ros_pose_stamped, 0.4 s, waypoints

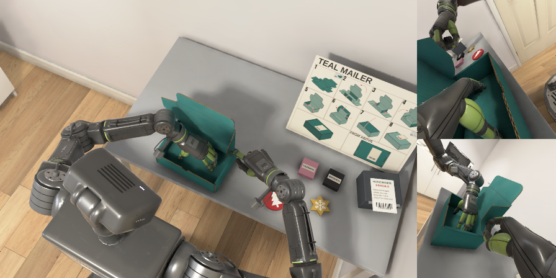R 444 -161 911, 19 36 -91, 42 81 41, 0, tips 33 78 95, 26 107 122, 6 40 64, -10 38 59, -22 37 55. L 421 9 815, 1 -3 -100, -14 99 -3, 96, tips 15 13 123, 21 -106 124, 4 -105 125, -13 -107 121, -28 -104 102. Base. Camera -119 -309 2136, 43 22 -88, 47 -88 1
right_pose: {position: {x: 0.4445, y: -0.1607, z: 0.9110}, orientation: {x: 0.232, y: 0.950, z: 0.202, w: 0.052}}
right_gripper: {position: 0.0000}
right_thumb: {thumb_x: 0.0332, thumb_y: 0.0783, thumb_z: 0.0948}
right_index: {index_x: 0.0265, index_y: 0.1069, index_z: 0.1224}
right_middle: {middle_x: 0.0057, middle_y: 0.0404, middle_z: 0.0638}
right_ring: {ring_x: -0.0098, ring_y: 0.0380, ring_z: 0.0590}
right_little: {little_x: -0.0222, little_y: 0.0371, little_z: 0.0548}
left_pose: {position: {x: 0.4208, y: 0.0087, z: 0.8150}, orientation: {x: -0.070, y: 0.997, z: -0.017, w: 0.004}}
left_gripper: {position: 0.0960}
left_thumb: {thumb_x: 0.0147, thumb_y: 0.0130, thumb_z: 0.1226}
left_index: {index_x: 0.0214, index_y: -0.1056, index_z: 0.1243}
left_middle: {middle_x: 0.0041, middle_y: -0.1048, middle_z: 0.1253}
left_ring: {ring_x: -0.0129, ring_y: -0.1067, ring_z: 0.1214}
left_little: {little_x: -0.0279, little_y: -0.1045, little_z: 0.1022}
base: {forward: 0.0000, left: 0.0000, turn_left: 0.000}

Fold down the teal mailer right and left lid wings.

right_pose: {position: {x: 0.4531, y: -0.1086, z: 0.9135}, orientation: {x: 0.352, y: 0.911, z: 0.200, w: 0.078}}
right_thumb: {thumb_x: 0.0334, thumb_y: 0.0779, thumb_z: 0.0947}
right_index: {index_x: 0.0306, index_y: 0.1113, index_z: 0.1205}
right_middle: {middle_x: 0.0057, middle_y: 0.0400, middle_z: 0.0641}
right_ring: {ring_x: -0.0098, ring_y: 0.0381, ring_z: 0.0590}
right_little: {little_x: -0.0221, little_y: 0.0371, little_z: 0.0547}
left_pose: {position: {x: 0.4188, y: 0.0105, z: 0.8040}, orientation: {x: -0.070, y: 0.998, z: 0.001, w: -0.004}}
left_thumb: {thumb_x: 0.0152, thumb_y: 0.0108, thumb_z: 0.1231}
left_index: {index_x: 0.0214, index_y: -0.1055, index_z: 0.1245}
left_middle: {middle_x: 0.0025, middle_y: -0.1100, middle_z: 0.1259}
left_ring: {ring_x: -0.0128, ring_y: -0.1069, ring_z: 0.1214}
left_little: {little_x: -0.0285, little_y: -0.1045, little_z: 0.1021}
base: {forward: 0.0001, left: -0.0001, turn_left: 0.000}
